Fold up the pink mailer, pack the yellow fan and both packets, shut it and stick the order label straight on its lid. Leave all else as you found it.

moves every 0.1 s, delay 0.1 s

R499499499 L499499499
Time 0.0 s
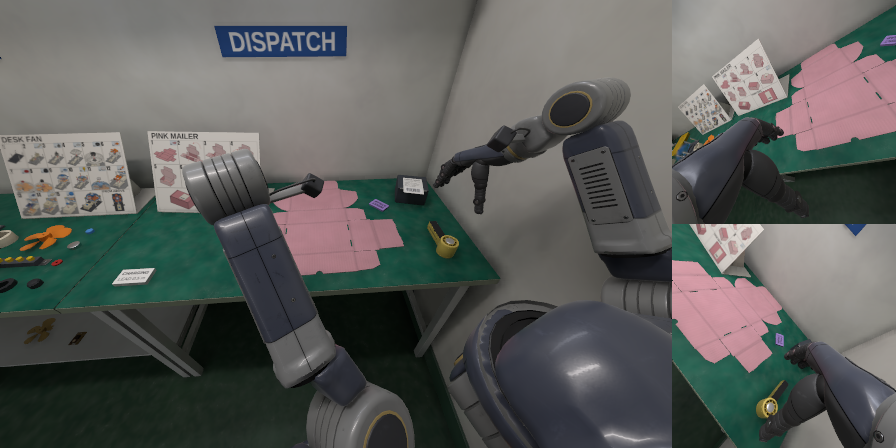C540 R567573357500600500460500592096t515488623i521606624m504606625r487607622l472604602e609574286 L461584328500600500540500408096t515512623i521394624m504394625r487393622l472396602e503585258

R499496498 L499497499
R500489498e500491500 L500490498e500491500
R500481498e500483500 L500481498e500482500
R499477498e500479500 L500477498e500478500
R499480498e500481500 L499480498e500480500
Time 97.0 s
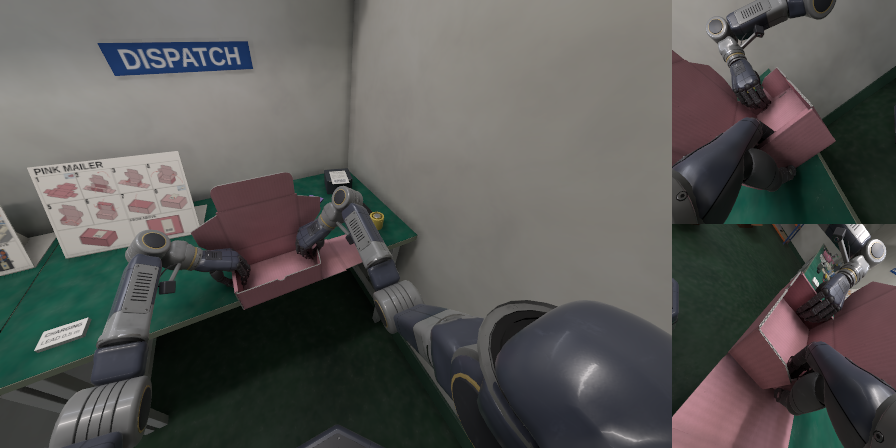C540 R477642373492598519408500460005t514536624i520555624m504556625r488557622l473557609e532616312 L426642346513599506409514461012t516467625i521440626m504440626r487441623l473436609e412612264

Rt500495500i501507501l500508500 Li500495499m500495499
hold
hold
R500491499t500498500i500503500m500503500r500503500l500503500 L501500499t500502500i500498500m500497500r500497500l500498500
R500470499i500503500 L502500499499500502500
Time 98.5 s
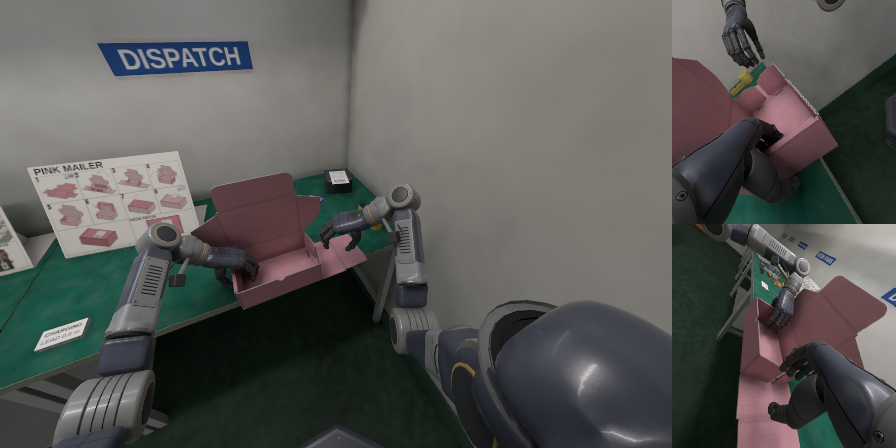C540 R503623362470595508405469508054t515512624i521581625m504581625r488582622l472584609e541629297 L428641347505600502408505461046t515483624i521423625m504422625r488422622l473420609e412610267

R530521482501519514500t500496500i500504500m500504500r500504500l500504500 L503499500499500503500t500505500i500495500m500496500r500495500l500495500
R526527483504519514500t500492500i500508500m500508500r500508500l500506499 L503499499499500502500
R523531484506520514500t500496500i500504500m500504500r500504500 L503499499499500502500t500505500i500496500m500496500r500495500l500496500
R520533484507520514500t500492500i500508500m500508500r500508500l500507497 L502499500499500503500
R518533485507519514500t500496500i500503500m500504500r500504500l500503499 L502499500t500505500i500495500m500495500r500496500
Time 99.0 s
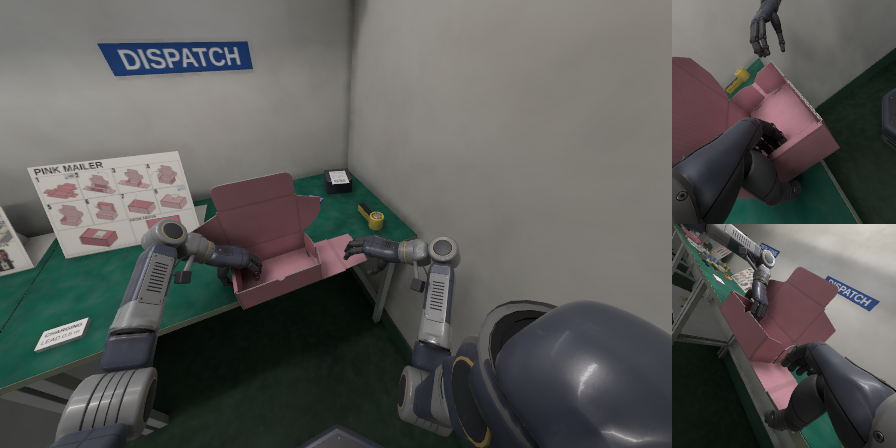C540 R517636354452583528426445538072t515504624i521591625m504590625r487591622l472593608e539639264 L429641348500600499408499461058t515490624i521417625m504417625r488416622l473413609e413609268

R515532488507518513500t500492500i500508500m500508500r500508500l500506497 L502499500499500502500l500498500
R511531491506516511500t500496500i500504500m500504500r500504500l500504498 L502500500499500503500t500504500i500496500m500496500r500496500l500497499
R507528493506512508500t500493500i500505500m500506500r500506500l500506497 L502502500
R503526495506508505500i500504500m500504500r500504500l499506497 L502504500500500501500
R501526497505507504500t500495500m500506500r500506500l499506497 L501508499
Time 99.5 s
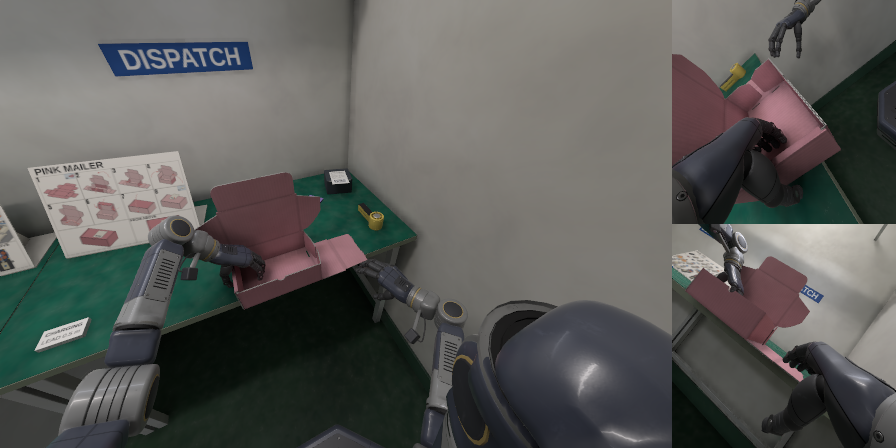C540 R523652350448568552452427547090t515494624i521599625m504599625r487600622l473597606e536637242 L430642348496600498408495461068t515495624i522412625m504412625r488411622l473410609e414609269

R500525498505507505500t500496499i500504499m500505500r500505500l499506497 L500510499
R499525498505507505500t500496499i500504499m500505500r500505500l499505497 L500511499
R500521498504506504500 L500513498
R500512499r500501500 Li499500500
Lt500499501m499499501
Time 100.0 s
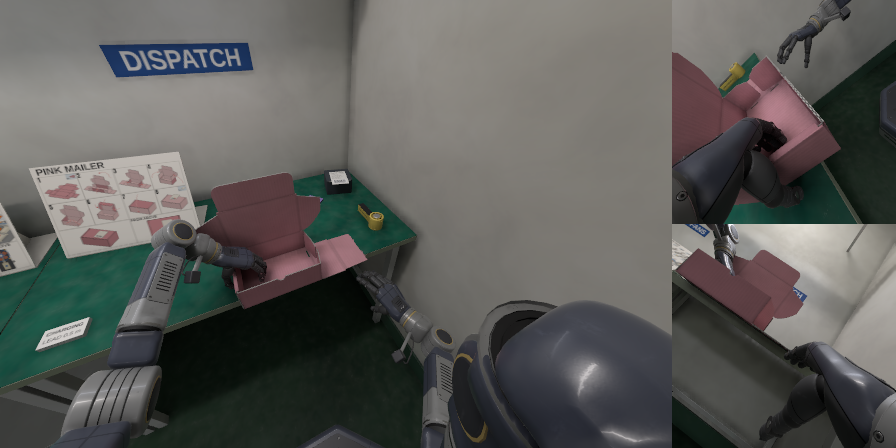C540 R523664350449559563463419546096t515488623i521606624m504606626r487607622l472601604e536636240 L430644349497600500408497461069t515496624i521412625m504412625r488411622l473410608e414609270

R499500501
hold
hold
L500512499m499499501
R500499501
Lt500498500i499500501m499498502
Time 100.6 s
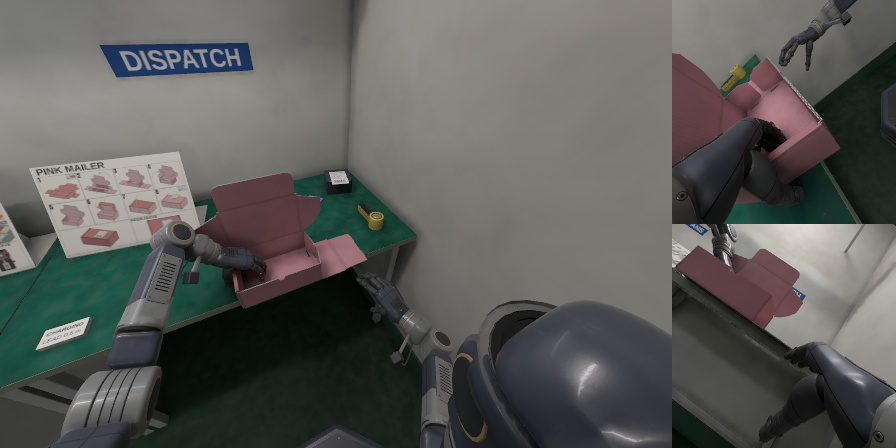C540 R523665350449559563463419546096t515488623i521606624m504607626r487607622l473601604e536636240 L430644349498600500408498461069t515496625i521412625m504412625r488411622l473410608e414609270

hold
hold
Li499499500
R500500502500501500500
R499501512500503500500
R498501524500504500500 Lm499497501
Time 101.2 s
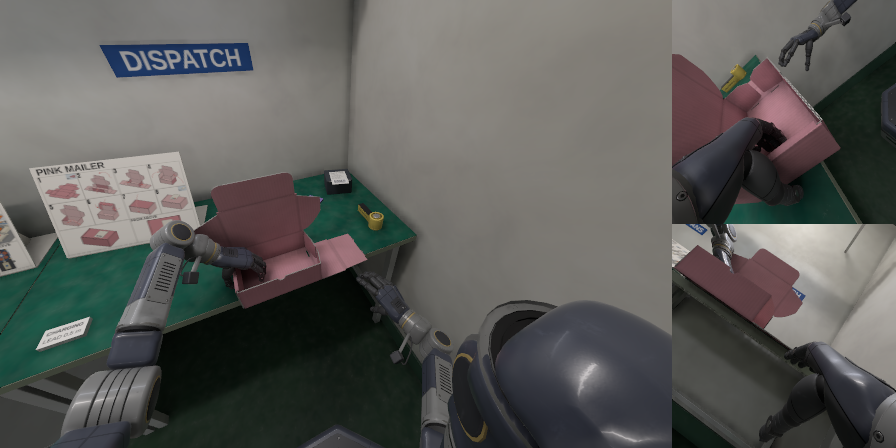C540 R523664351450559564464419546096t515488623i521606624m504607626r487607622l473601604e536636241 L430644349498600500408498462067t515494625i521412626m504412625r488411622l473410608e414609270

R498500530500505500500 Lt501500500
R498497529500506500500
R499483520
R500468509
R499459502500499500500
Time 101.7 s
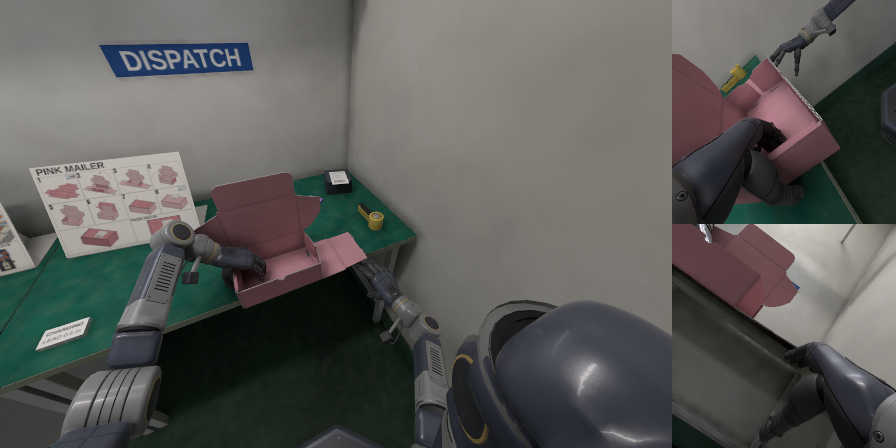C540 R522659364455559567468419549096t515488623i521606624m504606626r487607622l473601604e537638247 L430644349498600500408498462068t516495625i521412626m504412625r488411622l473410608e414609270

R496458499500497500500
R492458498499496499500 Lt499500500m499496502
R488459497498494498500 Lt499500499m499496501
R482461496497493497500m500501499
R478463495495494496500 Li499498499
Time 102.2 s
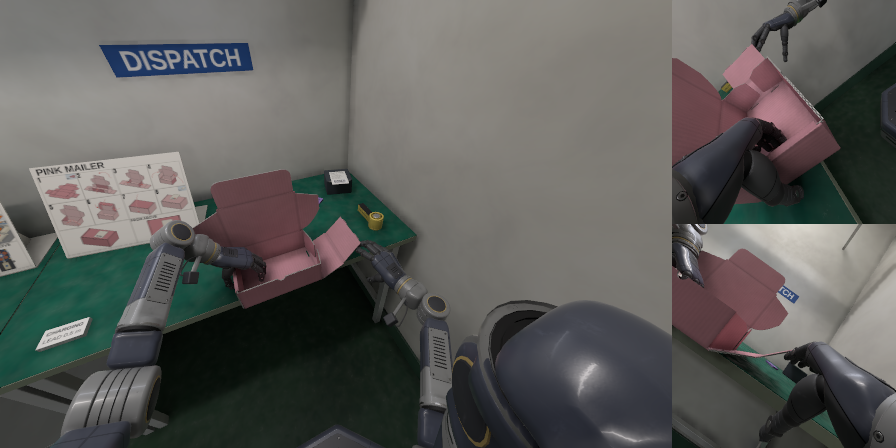C540 R518637363451561562462421548096t515488623i521604625m504606626r487607622l473601604e538638248 L430644349498600500408498462068t515495624i521412626m504412625r488411622l473410608e414609270

R474466493494494496500i500502499
R471470492494494496500i500502499
R468475491495494495500 Lt500500501
R466479491495494495500i501505498 Lm498495503
R467486492497495497500i501506498 Li499499501
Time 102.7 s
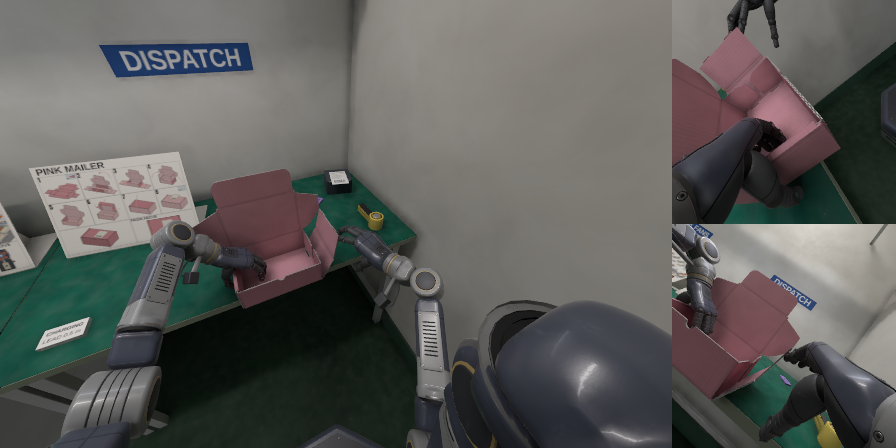C540 R503621358451571550450430551096t515488623i520602625m504607625r487607622l473601604e540639255 L430644349498600500408498461069t515496624i521411625m504412624r488411622l473410608e414610270

R469492494499497499500i501507497
R471498495500498501500 Li500500501
R473502495m500499500r500499500 Lt500498500
R476505494500501500500 Li501501500
R480507494499502499500t500502501i501502500m500498501r500498500l499502499 Lt500497500i501500500m499499501r500505500l500504501
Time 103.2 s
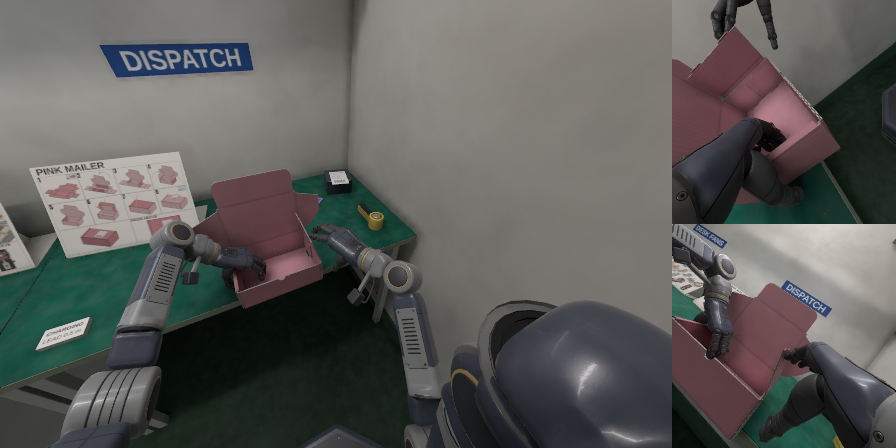C540 R487619355450573547447432550096t515488623i521605625m504606625r487606622l473601604e541639255 L430644349498600500408499462069t515495624i520410626m504412625r488411622l473410608e414610269

R485508495499502499500t500504502i501498501m500498501 Lt500493500i501502500m500501500
R489507498t500509503i501495502m500497501r500497500l500501500 Lt500495500m500502500
R492506499500501499500t500515503i500490503m500494500 Lt500497500i500501500m499501500
R494506500500502499500t500501500i500497500m500499499l500499500 Lt500501500
R496505501499502499500t500499500i500499500m500501500r500498500 Lt500502500i501500500
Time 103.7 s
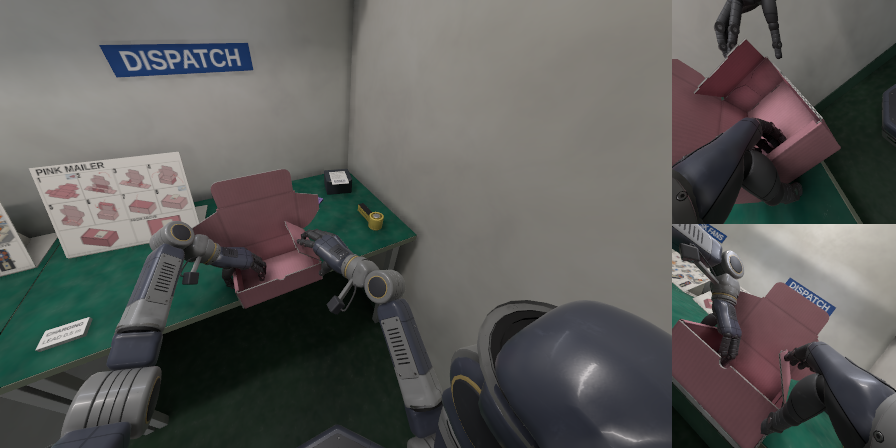C540 R480622353453574548448433552087t515499626i521601626m504601626r487603622l472601604e542639253 L430644349499600500408499461065t515491624i521410625m505412625r488415622l473413609e414610269

R497504501t500502500i500498500m500501500r500497500l500498501 Lt500502500
R498503502t500512501i500496501m500498500 Lt500502500i500499500
R498503502499500499500t501521501i500492501m500495500r500497500l500498501
R498503502t501525500i500489502m500493501 Lm500500501
R498503502499500499500t501522499i500489501m500493501r500497500l500498501
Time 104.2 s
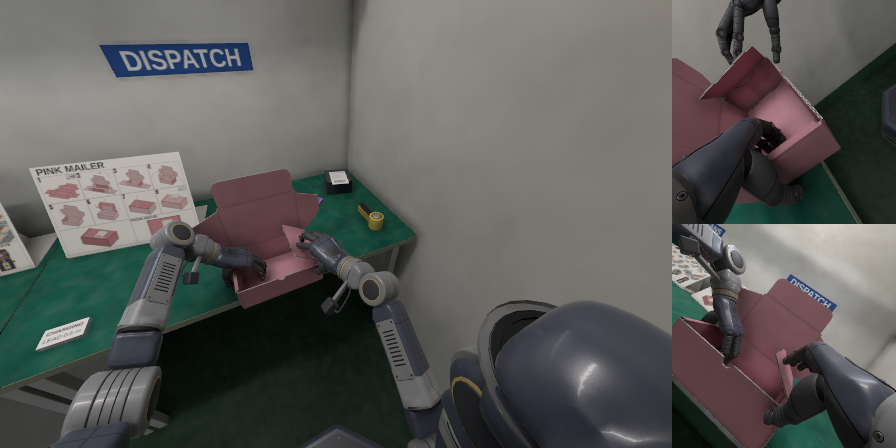C540 R479623353454575548448434554071t515510626i520593628m504599625r487599622l473599605e542639254 L430644349498600500408498461068t515494624i521410625m504412624r488415622l473413609e414610269

Rt500508499i501496499m500496500r500496500l500497502
Rt500498499i501503498m500500499
Rt500490499i501507497m500504499
Rt500494499i501503498m500501500r500495500l500496502
Rm500498500r500495500l500496502
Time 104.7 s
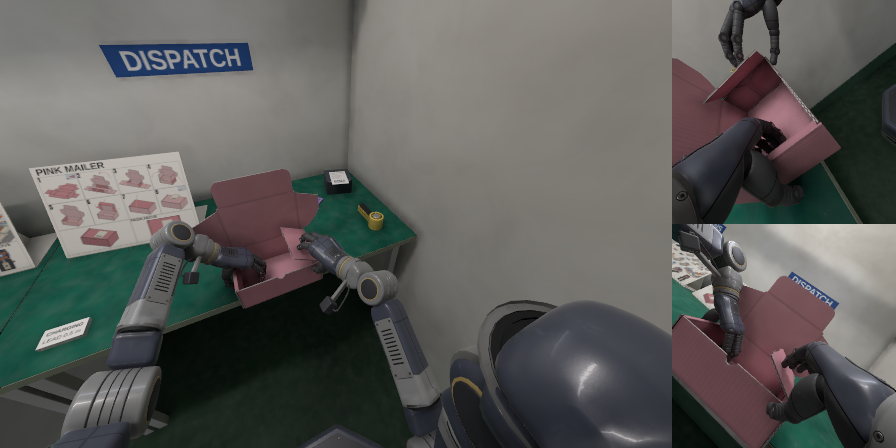C540 R478624354455576547448434555068t516511626i520591626m504596625r488595622l473595607e542639254 L430644349498600500408498461069t515495624i521410625m504412625r488415622l473413609e414610269

Rt499486499i501507499m500501500r500504500l500503499
Ri501508499l500505498
Ri501508499
hold
Ri501502500 Lt500501500
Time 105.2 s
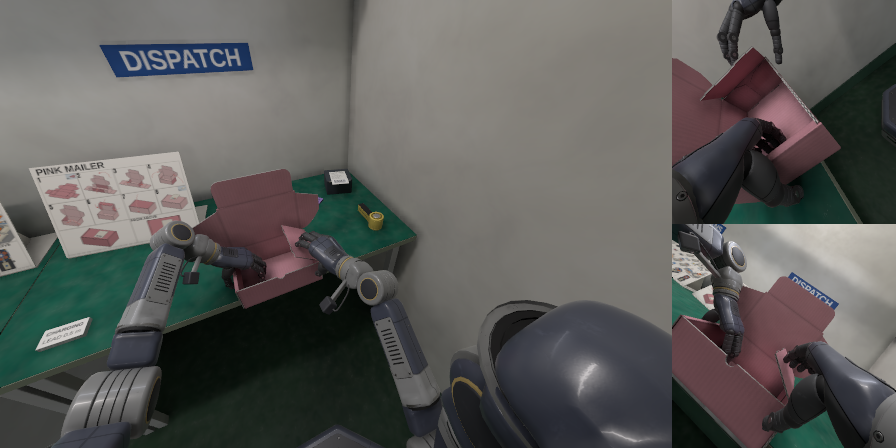C540 R478624354454575547448434554087t515496625i521600625m504597625r487598622l473598606e542639254 L430644349498600500408498461069t515495624i521410625m504412625r488415622l473413609e414610269

Ri501499501m500499500l500499500
R500502500498500498500t501504500i500493501m500496500r500496500l500497501
R499505500495499495500t501505500m500495500
R499507500493497493500t500504500i500489500m500495500r500496500l500495502
R499508500493497492500t500503500i500494500m500495500r500496500l500495502
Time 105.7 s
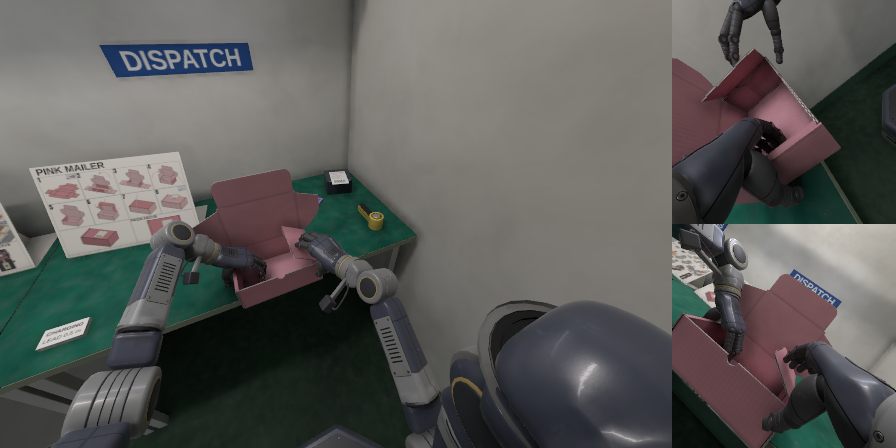C540 R478625354457579543444439557080t515500625i521597625m504594625r488594622l473595607e541639258 L430644349498600500408498461070t515496624i521410625m504412625r488415622l473413609e414610269

R500507501493499492500t500504500i500494500m500495500r500496500l500495502
R500506501493501493500i500493501m500495500r500496500l500496501
R500505502493503494500t500503500m500495500r500496500l500497501
R500505502494504494500t500503500i500494500r500496500
R502504502496500495500t500503500i500496500r500496500l500499500
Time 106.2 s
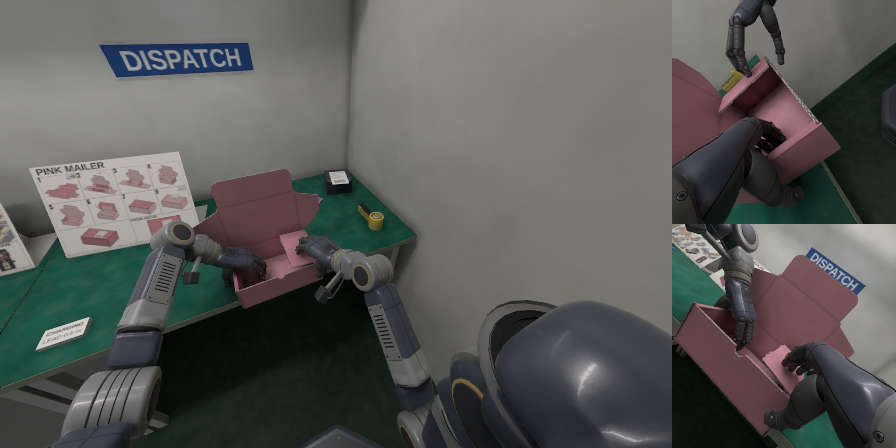C540 R478628354468589533438454564069t515504625i521588626m504588625r488589622l473588609e539639266 L430644349498600500408498461070t515496624i521410625m504412625r488415622l473413609e414610269

R505502502497493497500t500503500i500497500m500496500l500499500
R506502502498488499500t500503500
R506501501500485500500t500504500i500498500m500498500
R506501501500484500500t500513499i500493499m500495499
R506501503499483500500t501522498i500488499m500492499r500499500l500499500
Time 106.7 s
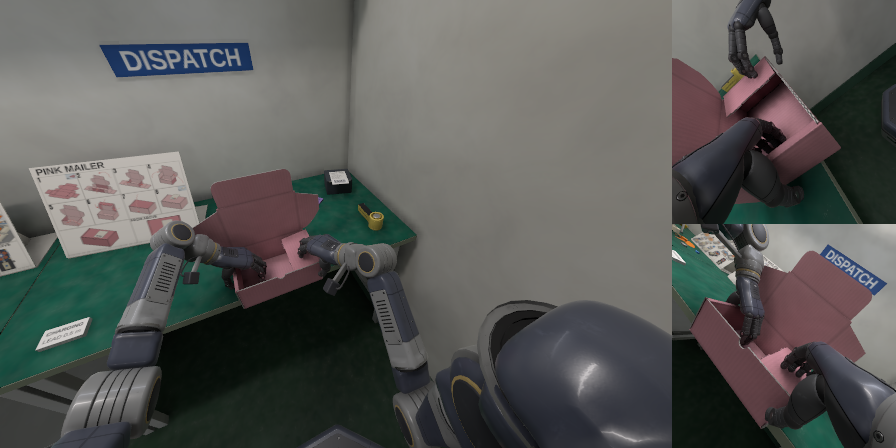C540 R481629354467591525426458553062t515509625i521584626m504588625r488585622l473587609e539638272 L430644349498600500408498461070t515496624i521410625m504412625r488415622l473413609e414610269

R505501504499482499500t501513499i500493500
R505500504500481499500t500494501i500503501m500495501r500497500l500498500
R505501505500481499500t498485501i500508501m500499501r500499500l499500500
R504502506499481500500t497488500i500504500m500496501r500496500l499498500
R501503506499482501500t498491499i500502499m500498500r500499500l500499500
